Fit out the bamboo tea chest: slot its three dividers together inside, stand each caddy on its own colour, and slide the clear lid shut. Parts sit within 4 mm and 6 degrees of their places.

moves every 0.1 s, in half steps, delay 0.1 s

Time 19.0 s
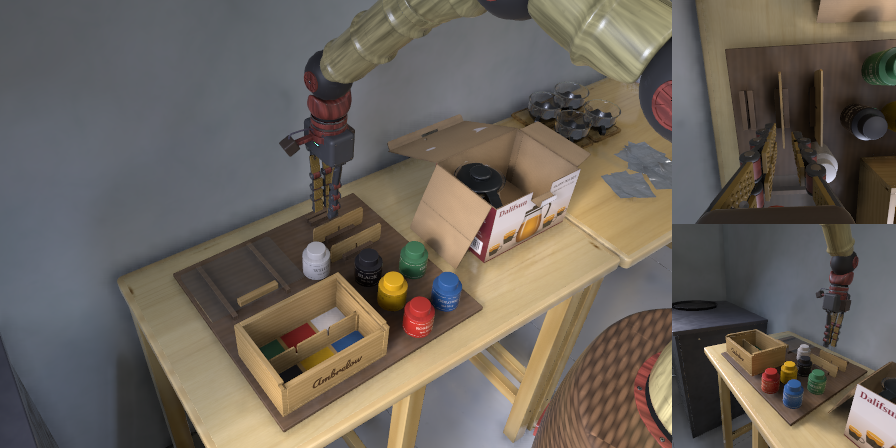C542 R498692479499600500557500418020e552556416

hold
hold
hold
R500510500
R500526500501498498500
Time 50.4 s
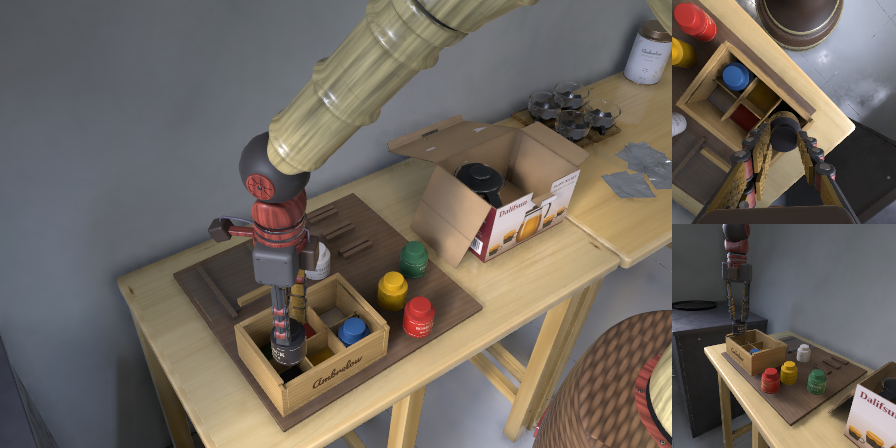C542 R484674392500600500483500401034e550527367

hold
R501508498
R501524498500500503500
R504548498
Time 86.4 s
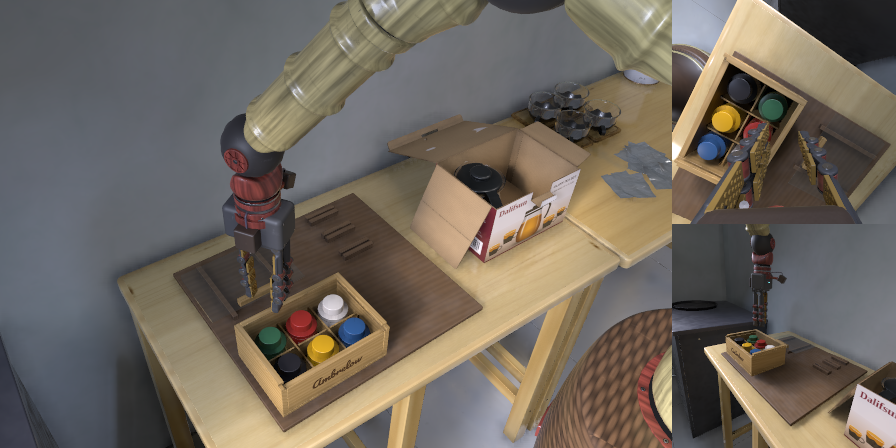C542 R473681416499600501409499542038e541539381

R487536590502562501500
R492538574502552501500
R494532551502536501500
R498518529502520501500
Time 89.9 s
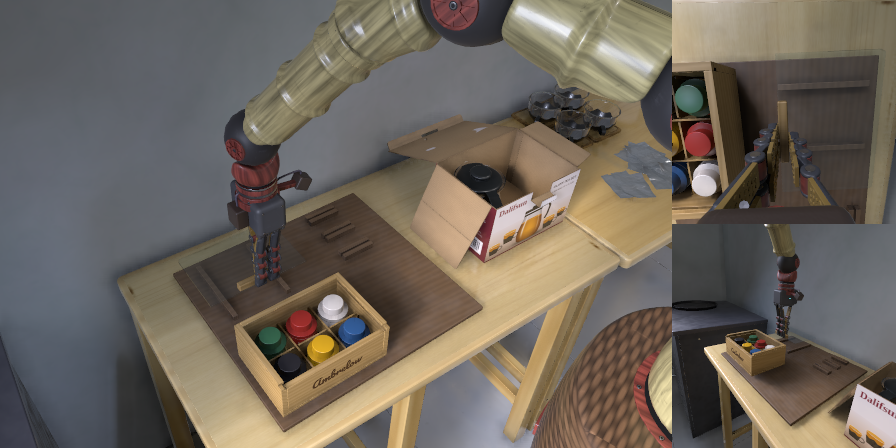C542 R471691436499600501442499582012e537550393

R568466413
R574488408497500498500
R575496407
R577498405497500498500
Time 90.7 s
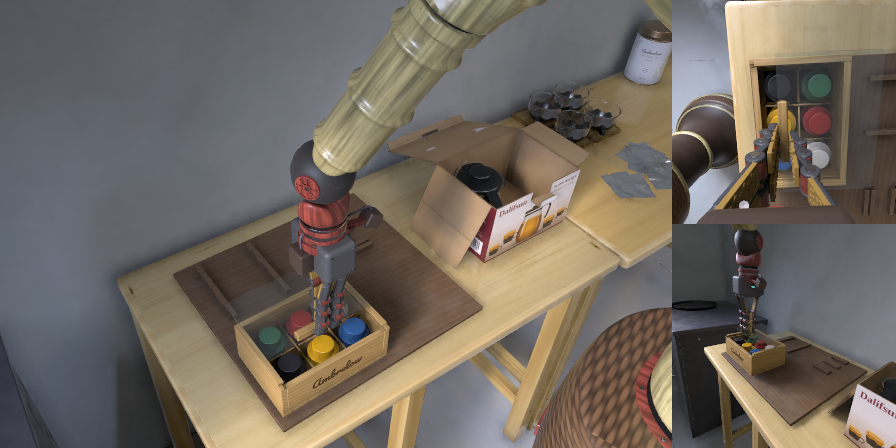C542 R499684400500600499442501582012e553529374

R577498405
R575498407
R573498410497500498500
R562498424
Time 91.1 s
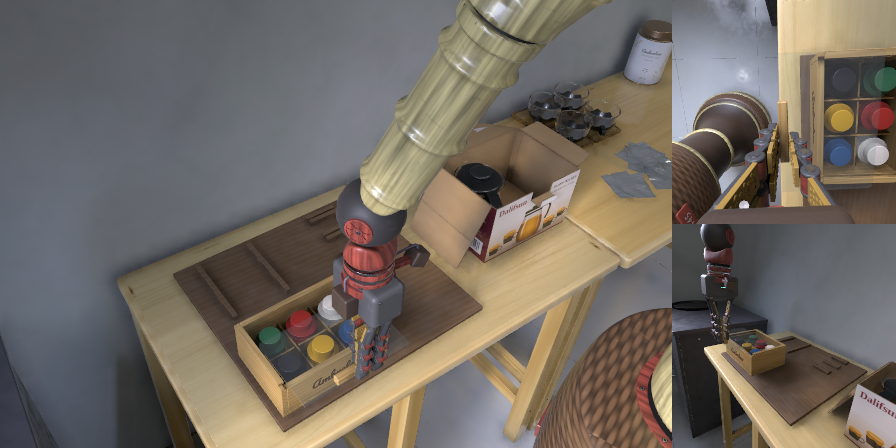C542 R514684381501600498442502582012e560523364

R547498445
R527498468
R511496488
R504496498
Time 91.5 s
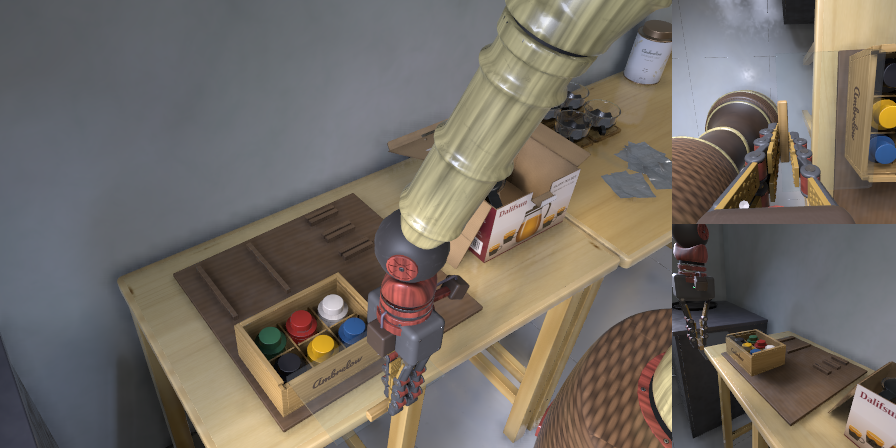C542 R523684369502600497442503581012e564520359

hold
hold
R501510498
R500522500
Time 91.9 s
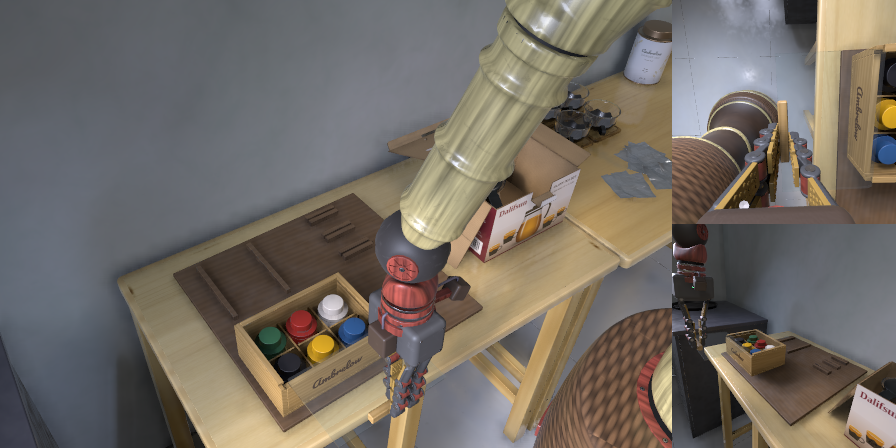C542 R523684369502600497442504581012e564520359

R500526503
R498518506
R496512509
R494510511
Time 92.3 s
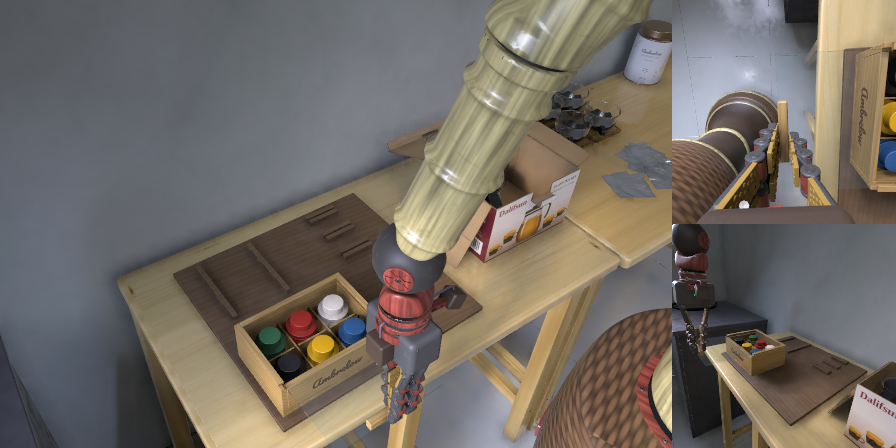C542 R523689369502600497442504581012e560524360

R492506517
R489500522
R492498517
R497496508
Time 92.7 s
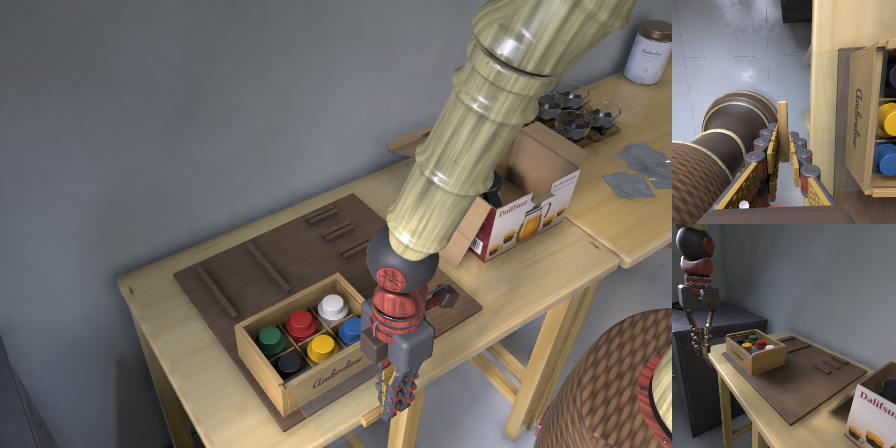C542 R521691372502600497442504581012e558526362

R503496500500500500500
hold
hold
R494498511502500501500
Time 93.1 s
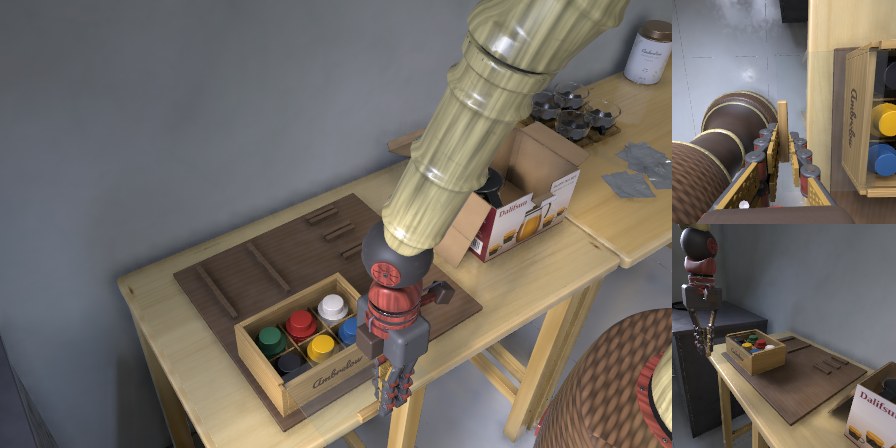C542 R520691373502600497442504581012e558526362

R485500524503500502500
R474500541505500504500
R467500550505500504500
R462498557505500504500
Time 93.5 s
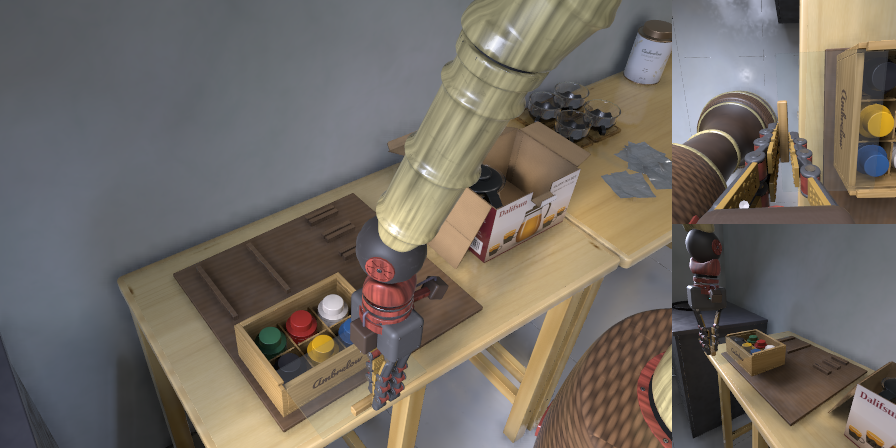C542 R517692377501600498442502581012e556527364

R461496558505500504500
R462496557
R466496552503500502500
R475498539
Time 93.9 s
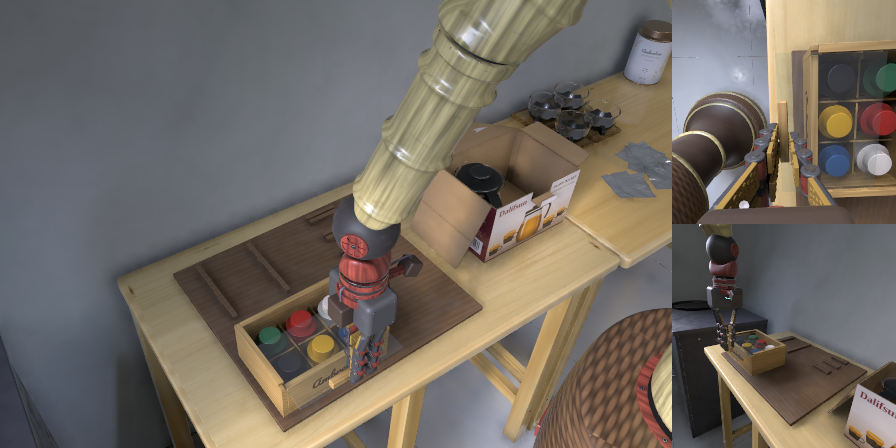C542 R509692388500600500442500581012e554529370

R485498526
R490498517
R492498514
R496498509
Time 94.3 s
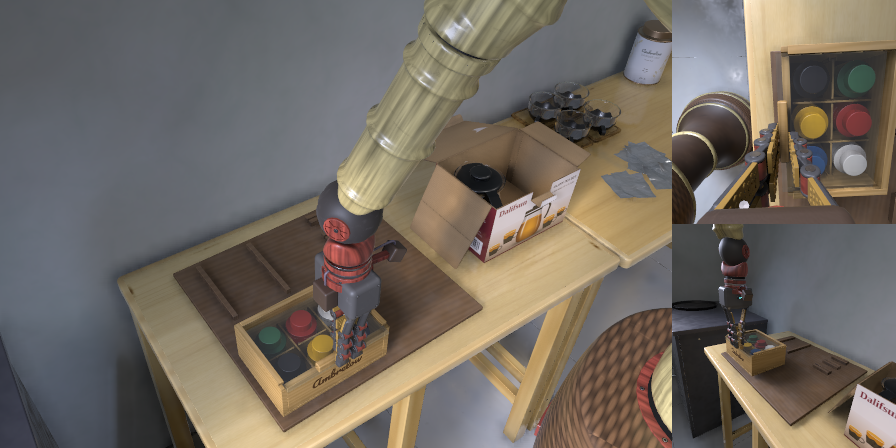C542 R505692395499600501442499581012e552531373

hold
hold
R503496500500500500500
hold
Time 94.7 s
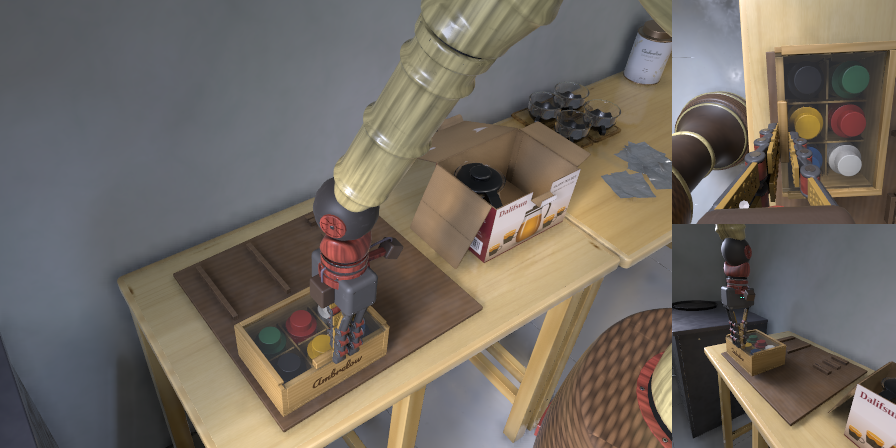C542 R504692396499600501442499581012e551531373

hold
hold
R503496500500500500525
hold
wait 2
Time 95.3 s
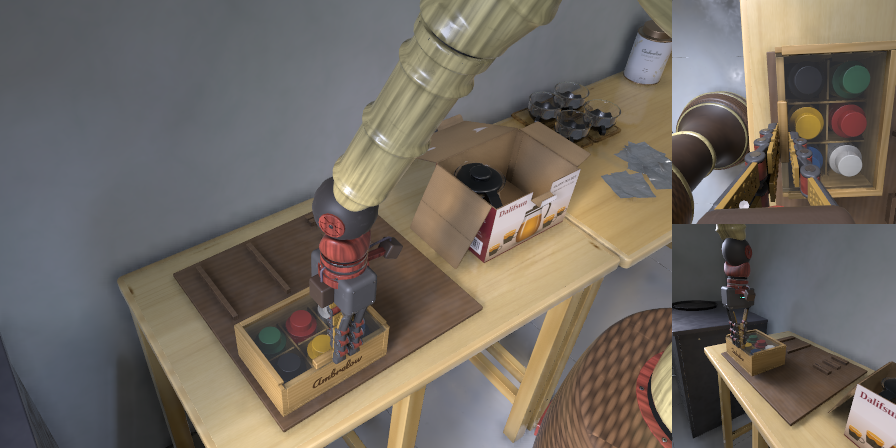C542 R504692396500600500442500581012e551532373

hold
hold
hold
hold
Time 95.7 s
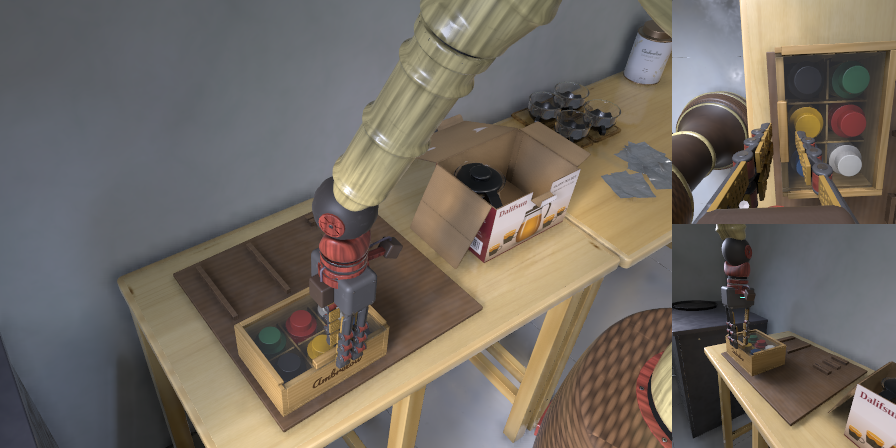C542 R504691396500600501442499581035e551531373

hold
R503486500502500501500
R502470501
R502442501
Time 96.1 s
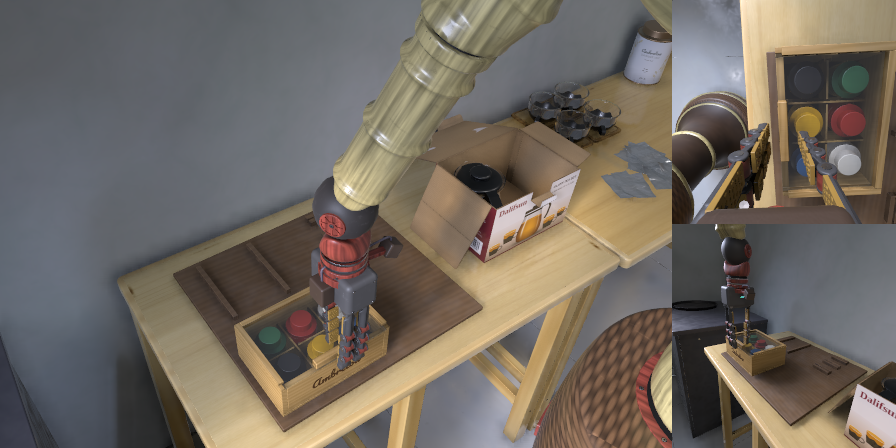C542 R504690396499600501442499581037e552531373

R504416501
R504402501
R502400501
R503418500
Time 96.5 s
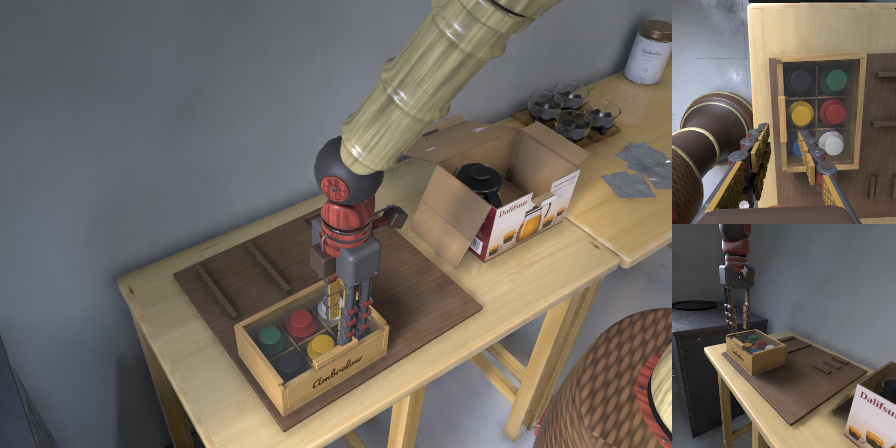C542 R504674396499600502442498581037e560522369

R500440500
R503470500
hold
hold
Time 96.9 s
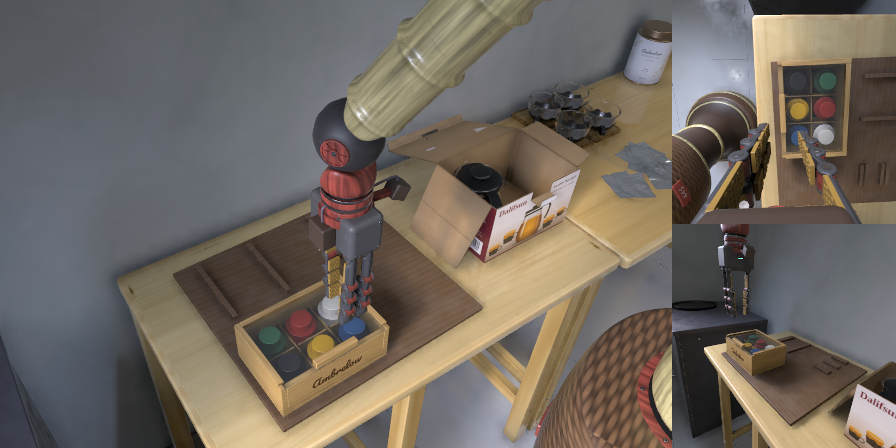C542 R504664396499600501442498581037e567516365

hold
hold
hold
hold
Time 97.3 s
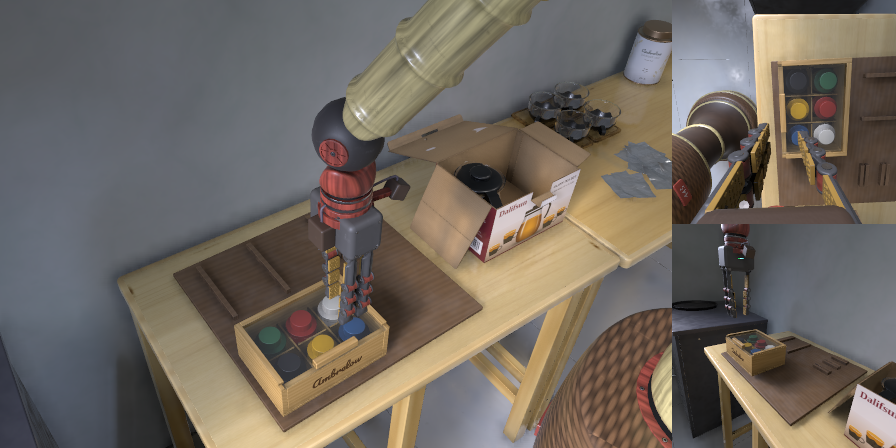C542 R504664396499600501442499581037e567516365

hold
hold
hold
hold
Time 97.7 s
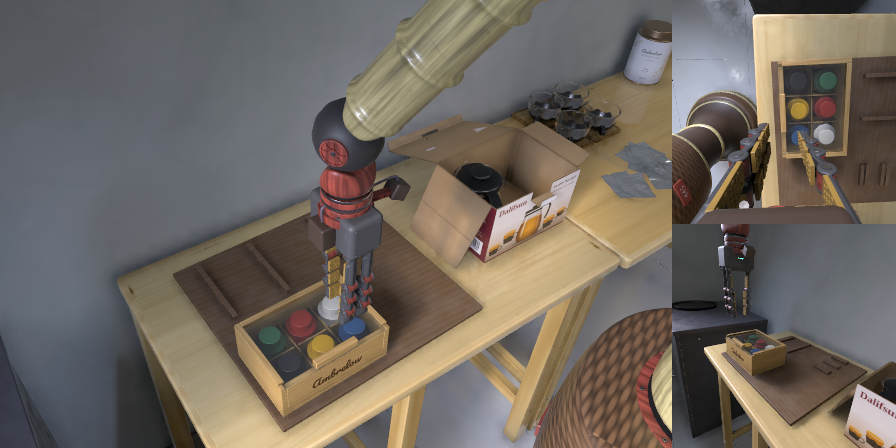C542 R504664396499600501442499581037e567516365

done
